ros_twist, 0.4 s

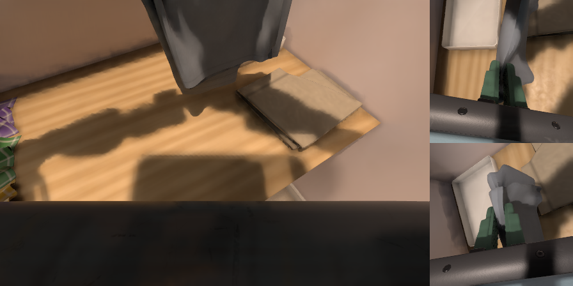R 609 -87 1120, 50 -39 -77, -85 -37 -37, 11. L 537 81 1115, 49 -40 -77, -86 -35 -37, 8. Base. Head 0 62. Camera 203 0 1214, 47 0 -88, 0 -100 0

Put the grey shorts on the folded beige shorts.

right_twist: {linear: {x: 0.000, y: 0.000, z: 0.000}, angular: {x: 0.00, y: 0.00, z: 0.00}}
right_gripper: {position: 0.006}
left_twist: {linear: {x: 0.000, y: 0.000, z: 0.000}, angular: {x: 0.00, y: 0.00, z: 0.00}}
left_gripper: {position: 0.006}
cmd_vel: {linear: {x: -0.039, y: -0.022}, angular: {z: -0.470}}
head: {pan: 0.00, tilt: 0.00}
